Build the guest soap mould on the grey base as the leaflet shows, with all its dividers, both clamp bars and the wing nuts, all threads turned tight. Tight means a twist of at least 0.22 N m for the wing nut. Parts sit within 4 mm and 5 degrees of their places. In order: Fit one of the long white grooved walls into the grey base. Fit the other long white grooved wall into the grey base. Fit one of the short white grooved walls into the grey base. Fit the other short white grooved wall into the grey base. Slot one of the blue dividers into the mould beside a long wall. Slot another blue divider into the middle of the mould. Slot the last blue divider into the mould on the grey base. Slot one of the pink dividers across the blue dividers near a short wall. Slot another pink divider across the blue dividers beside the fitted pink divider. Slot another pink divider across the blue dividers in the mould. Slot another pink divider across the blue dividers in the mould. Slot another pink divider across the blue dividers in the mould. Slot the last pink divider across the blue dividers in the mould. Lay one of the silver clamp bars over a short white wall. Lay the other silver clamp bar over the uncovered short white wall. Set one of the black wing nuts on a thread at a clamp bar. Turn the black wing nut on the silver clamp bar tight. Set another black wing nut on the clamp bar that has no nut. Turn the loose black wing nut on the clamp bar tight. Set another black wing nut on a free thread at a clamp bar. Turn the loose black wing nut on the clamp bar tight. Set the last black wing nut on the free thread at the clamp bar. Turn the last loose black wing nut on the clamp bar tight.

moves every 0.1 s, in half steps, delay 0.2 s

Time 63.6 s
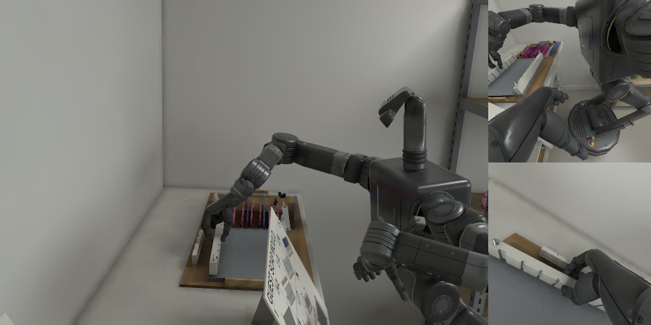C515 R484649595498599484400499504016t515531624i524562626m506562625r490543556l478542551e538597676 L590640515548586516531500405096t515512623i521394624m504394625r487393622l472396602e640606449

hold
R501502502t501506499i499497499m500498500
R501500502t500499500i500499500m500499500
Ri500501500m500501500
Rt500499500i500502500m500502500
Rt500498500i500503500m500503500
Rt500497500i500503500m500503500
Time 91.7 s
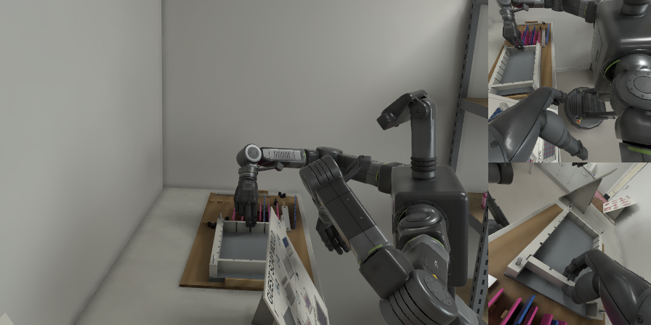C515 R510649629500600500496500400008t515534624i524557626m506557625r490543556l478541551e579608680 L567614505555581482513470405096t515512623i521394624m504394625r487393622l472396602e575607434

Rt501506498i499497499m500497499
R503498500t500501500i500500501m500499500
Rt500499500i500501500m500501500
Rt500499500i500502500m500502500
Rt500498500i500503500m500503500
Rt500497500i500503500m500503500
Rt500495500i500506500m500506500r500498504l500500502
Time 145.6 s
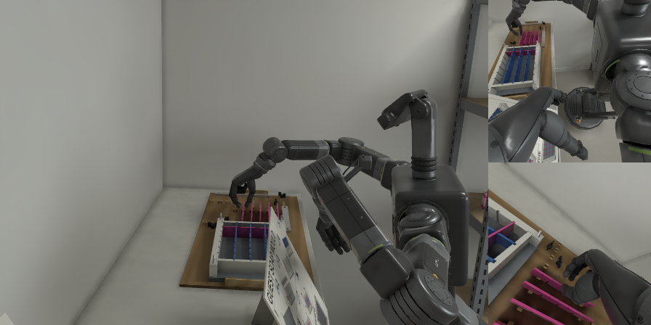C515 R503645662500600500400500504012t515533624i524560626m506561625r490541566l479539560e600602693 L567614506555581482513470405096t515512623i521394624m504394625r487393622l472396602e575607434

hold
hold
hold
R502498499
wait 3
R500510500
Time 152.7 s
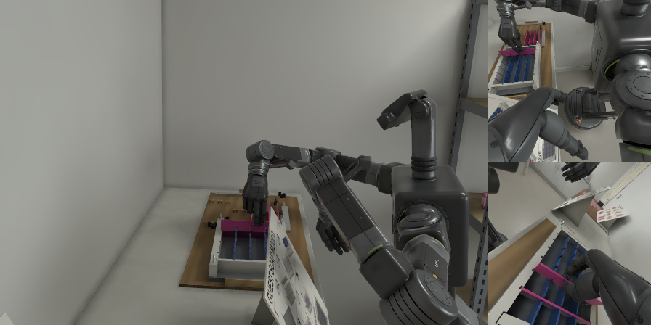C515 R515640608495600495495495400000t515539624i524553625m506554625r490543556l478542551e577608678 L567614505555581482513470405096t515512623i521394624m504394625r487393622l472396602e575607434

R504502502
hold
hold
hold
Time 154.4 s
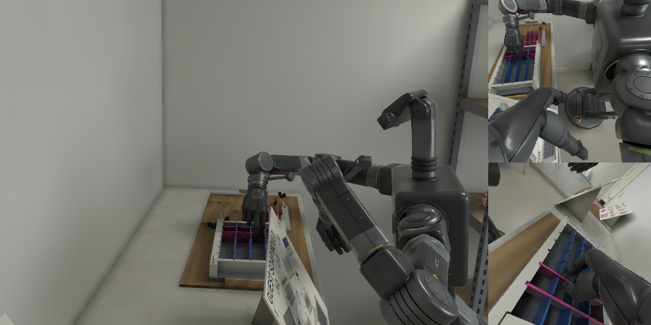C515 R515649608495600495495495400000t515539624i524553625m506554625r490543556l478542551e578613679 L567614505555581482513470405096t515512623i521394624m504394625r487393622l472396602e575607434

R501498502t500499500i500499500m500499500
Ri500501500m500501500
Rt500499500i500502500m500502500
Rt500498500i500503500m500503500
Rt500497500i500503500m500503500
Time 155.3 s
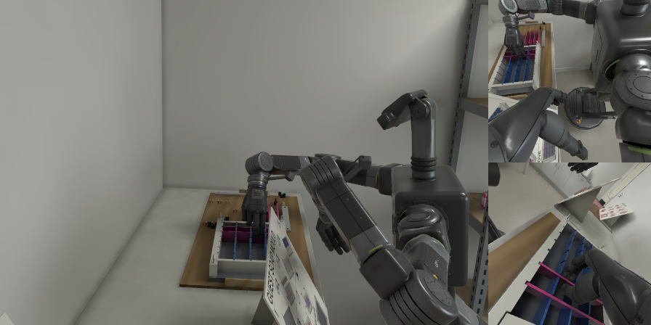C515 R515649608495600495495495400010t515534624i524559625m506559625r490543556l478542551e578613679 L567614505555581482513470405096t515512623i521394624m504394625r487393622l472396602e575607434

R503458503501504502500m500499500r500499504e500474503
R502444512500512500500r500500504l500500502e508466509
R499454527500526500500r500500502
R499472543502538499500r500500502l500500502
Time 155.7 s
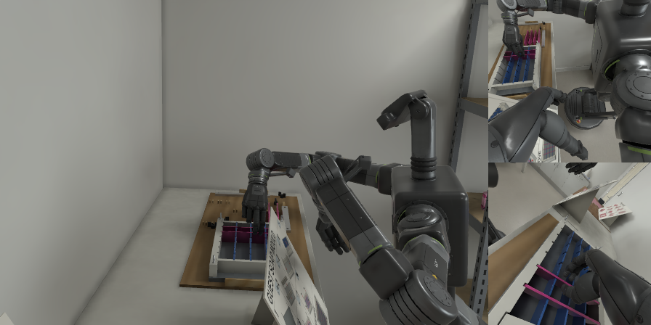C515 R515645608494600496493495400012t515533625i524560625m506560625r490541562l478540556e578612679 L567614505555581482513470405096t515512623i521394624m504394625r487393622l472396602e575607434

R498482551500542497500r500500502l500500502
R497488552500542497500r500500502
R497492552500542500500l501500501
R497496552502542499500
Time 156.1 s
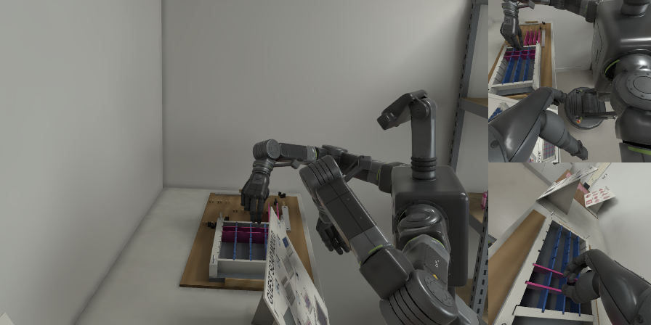C515 R515639616495600497469496405012t515533625i524560625m506560625r490541565l478540558e583607683 L567614505555581482513470405096t515512623i521394624m504394625r487393622l472396602e575607434

R495496554502542499500
R495498554500540497500l500499501e536486522
R497498552500540500500
R497498552500540500500
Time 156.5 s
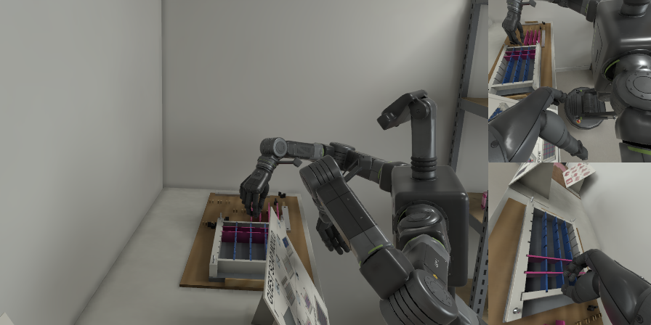C515 R514639627496600499443497418012t515533625i524560625m506560625r490541566l479540559e591606689 L567614506555581482513470405096t515512623i521394624m504394625r487393622l472396602e575607434

R497498552502542499500
R495498554500542497500
R495498554499542498500
R495500554499540498500
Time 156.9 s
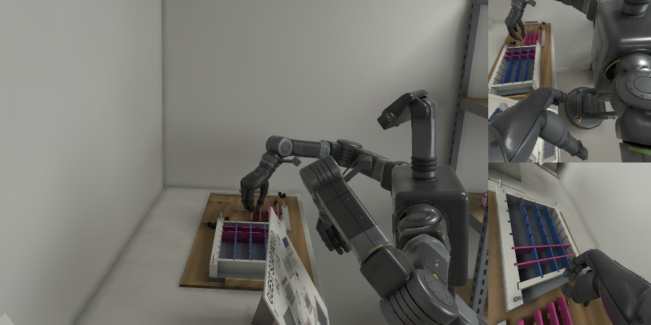C515 R513639639497600501420498440012t515533625i524560625m506560625r490541566l478539560e599603693 L567614506555581482513470405096t515512623i521394624m504394625r487393622l472396602e575607434

R495500554502542499500
R497500552502542499500
R497502552500542500500
R497506552499540498500
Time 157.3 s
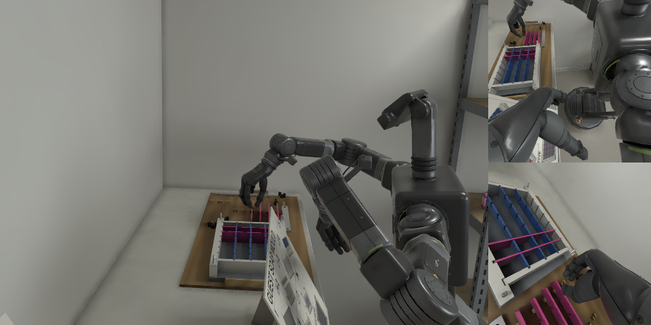C515 R512639649498600501406499465012t515533625i524560625m506560625r490541566l478539560e603603694 L567614506555581482513470405096t515512623i521394624m504394625r487393622l472396602e575607434

R494510552499540498500e511494504
R494516546500540497500
R495526535500536500500
R499526521500526500500
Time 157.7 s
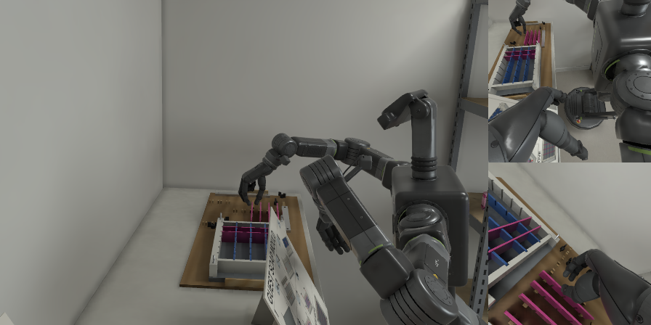C515 R511641658499600500401499489012t515533625i524560625m506560625r490541566l478539560e605603695 L567614506555581482513470405096t515512623i521394624m504394625r487393622l472396602e575607434

R500516510
R503502503500504500500
hold
hold
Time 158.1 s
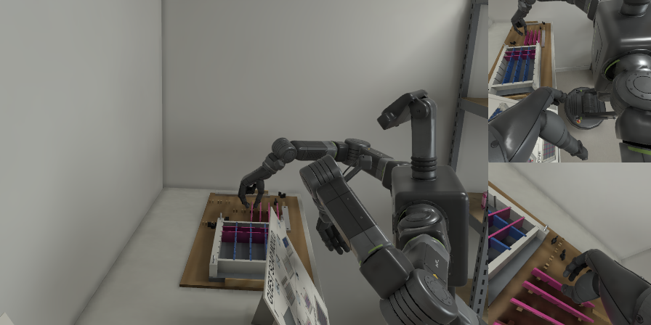C515 R511645662500600500400500504012t515533625i524560625m506560625r490541566l478539560e606603696 L567614506555581482513470405096t515512623i521394624m504394625r487393622l472396602e575607434

R500498500
hold
R500506500
R502518499
R503528500
R501528502
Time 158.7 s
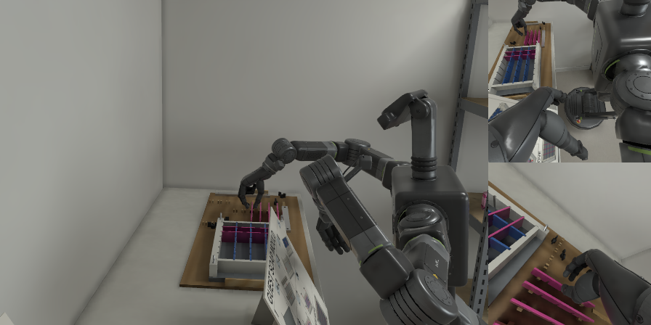C515 R511646662500600500400500504012t515533625i524560625m506560625r490541566l478539560e606603696 L567614506555581482513470405096t515512623i521394624m504394625r487393622l472396602e575607434

R501524502
R500516500
R503510500t500507499i500496500m500495500
R504506499
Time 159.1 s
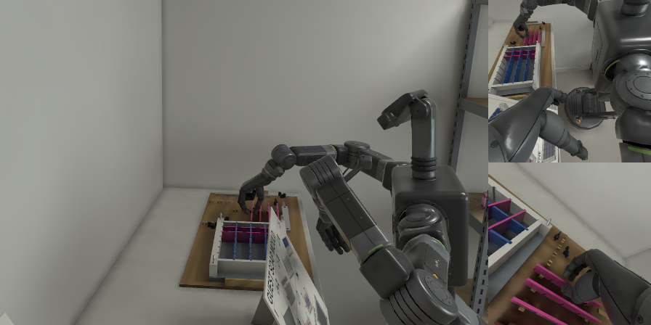C515 R511651662500600500400500504012t515533625i524560625m506560625r490541566l478539560e606606696 L567614506555581482513470405096t515512623i521394624m504394625r487393622l472396602e575607434

Rt500506500i500495500m500495500
R503500500t500504500i500495500m500495500
Rt501498500i500495500m500501500
Rt501503499i500499499m500499499
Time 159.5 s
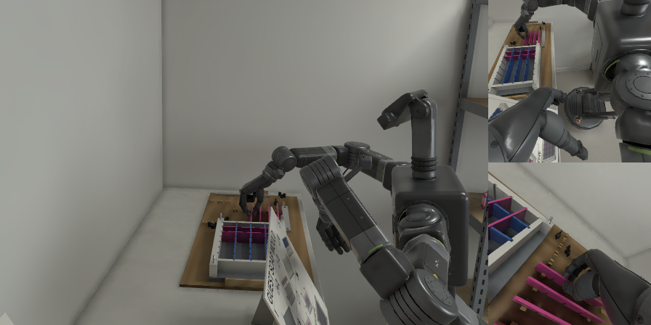C515 R511652662500600500400500504002t514539625i524556625m506555626r490541566l478539560e607606696 L567613506555581482513470405096t515512623i521394624m504394625r487393622l472396602e575607434

Rt501509497i499499499m500497498r500500499l501501499
Rt501514496i499497499m500494498r500500497l501500497
Rt501514495i499494498m499494497l501500497
Rm499493497r500500497l501500497
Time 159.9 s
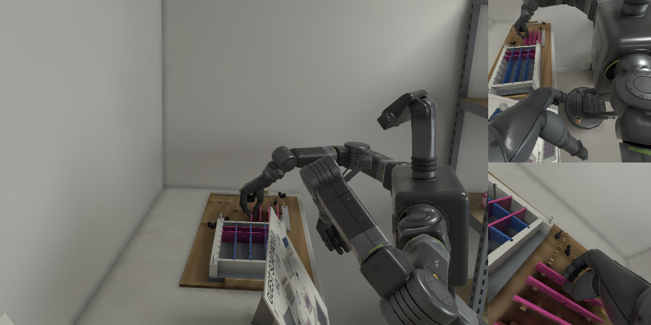C515 R511653662500600500400500504001t515540624i524555625m507555625r490541566l479539559e607606696 L567614506555581482513470405096t515512623i521394624m504394625r487393622l472396602e575607434

Rt501512496r500500497l501500497
Rr500500497
R502500499r500500497l500500498
hold
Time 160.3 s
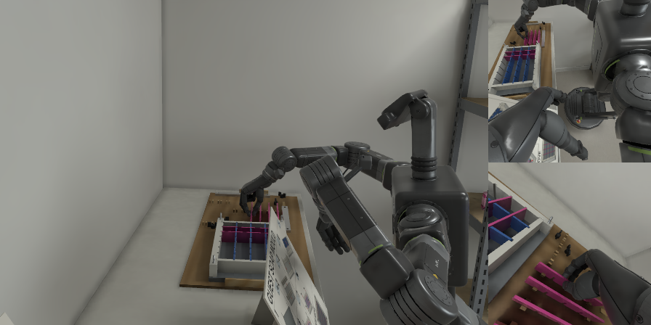C515 R511653662500600500400500504000t515540624i524555625m506555625r490540561l480539555e607606696 L567614506555581482513470405096t515512623i521394624m504394625r487393622l472396602e575607434

Rr500501497l500501498
hold
hold
R500478500r499501498l500501499
R500454500500498500500
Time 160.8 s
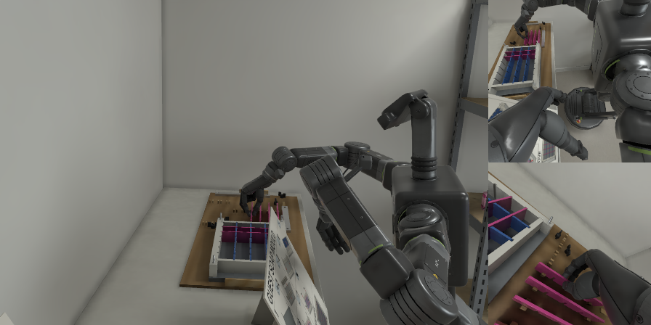C515 R511653662500600500400500504000t515540624i524555625m506555625r491541558l479540552e607606696 L567614506555581482513470405096t515512623i521394624m504394625r487393622l472396602e575607434

R499428496500492500500
R503424487500482500500r500501499l500501499e495472497
R504436473500472500500e495476497
R505456459501464502500e491484495
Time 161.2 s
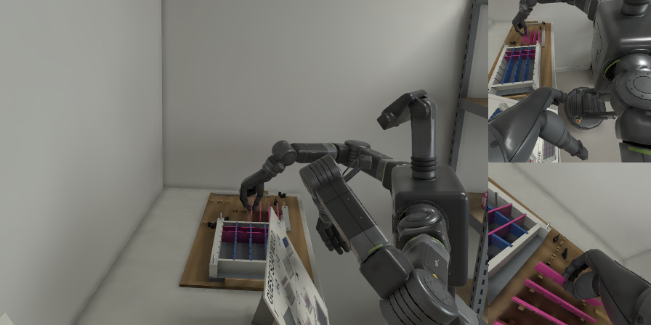C515 R511646662500600500400500502000t515540624i524555625m506555625r490542556l479541551e606604696 L567614506555581482513470405096t515512623i521394624m504394625r487393622l472396602e575607434

R506472448501460502500
R507480442498458501500
R506486441498458501500
R506488441498460501500
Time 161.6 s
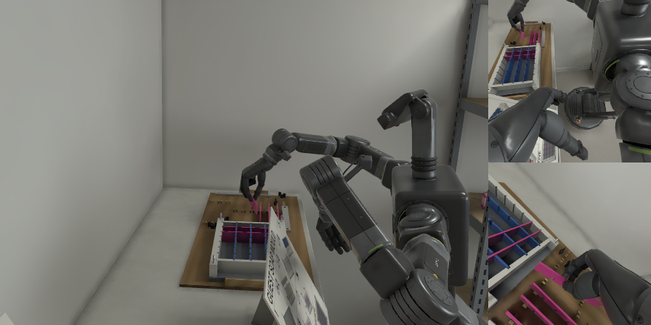C515 R512636654499600500402499480000t515540624i524555625m506555625r490543556l478542551e604601695 L567613506555581482513470405096t515512623i521394624m504394625r487393622l472396602e575607434

R507492440500460500500
R507492440498458501500
R507494440498458501500
R506496441498458501500
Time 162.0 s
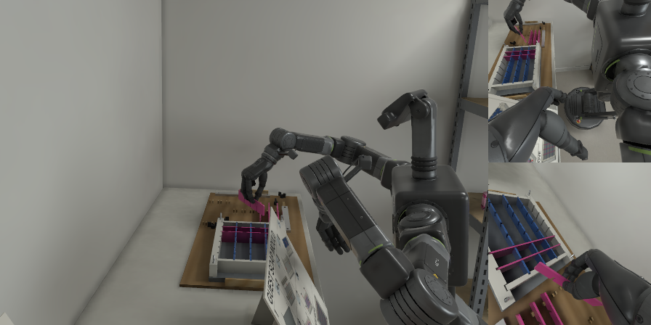C515 R512634643499600500411499454000t515540624i524555625m506555625r490543556l478542551e600601693 L567614506555581482513470405096t515512623i521394624m504394625r487393622l472396602e575607434

R508498441500460500500e466498481
R507498440498460501500e465498480
R507496440498460501500
R506498441498458501500
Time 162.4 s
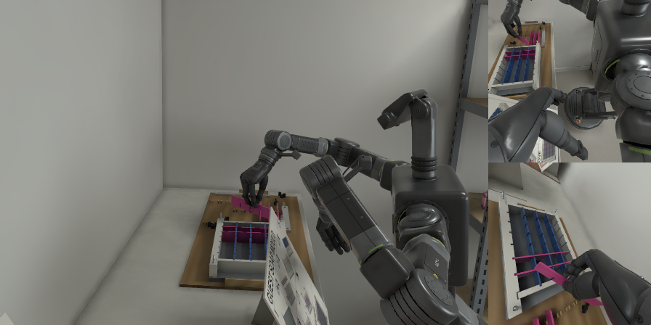C515 R513633631499600499428498430000t515540624i524555625m506555625r490543556l478542551e593602690 L567614506555581482513470405096t515512623i521394624m504394625r487393622l472396602e575607434

R508498441498458501500
R508498441498460501500
R508498441497460500500
R506498441497458500500
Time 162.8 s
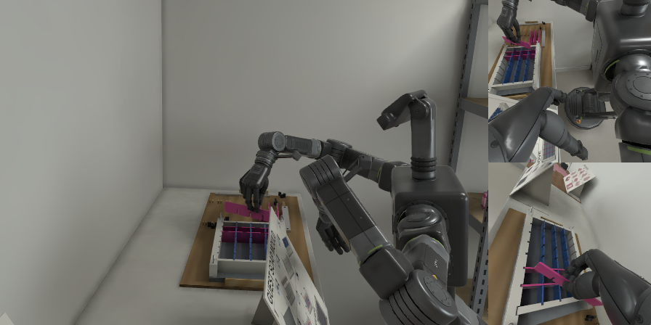C515 R514633617498600498454497411000t515540624i524555625m506555625r490543556l478542551e584603684 L567614505555581482513470405096t515512623i521394624m504394625r487393622l472396602e575607434

R506502441498458501500
R507508442498460501500e458504459
R507516452498464501500
R506522464500468500500
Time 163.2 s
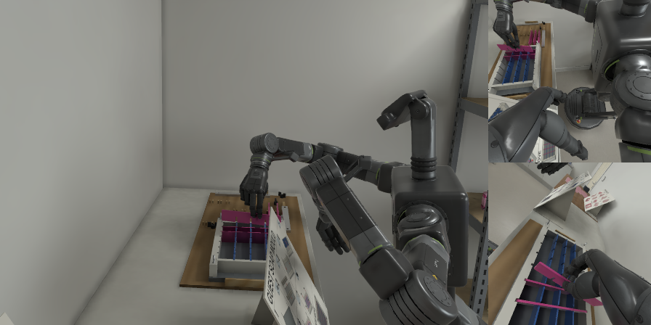C515 R514633606499600496477496403000t515540624i524555625m506555625r490543556l478542551e577605678 L567614505555581482513470405096t515512623i521394624m504394625r487393622l472396602e575607434

R505518481500480500500
hold
hold
hold
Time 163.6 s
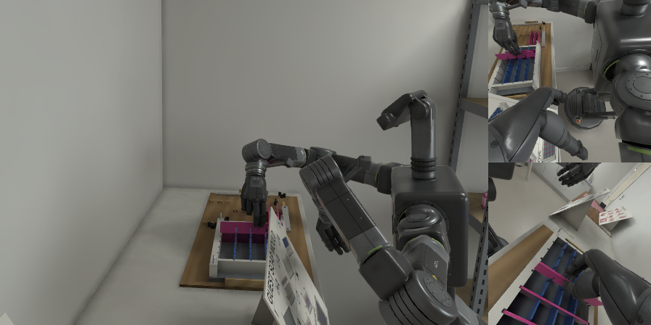C515 R515637598500600496498496400000t515540624i524555625m506555625r490543556l478542551e571607672 L567614505555581482513470405096t515512623i521394624m504394625r487393622l472396602e575607434

hold
hold
R503504500498502501500
R501510502498502504500
R503510503
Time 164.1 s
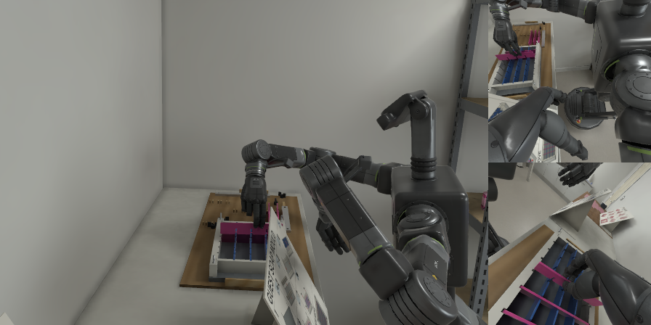C515 R515638598499600496498496400000t515540624i524555625m506555625r490543556l478542551e571607672 L567614505555581482513470405096t515512623i521394624m504394625r487393622l472396602e575607434

hold
hold
hold
hold
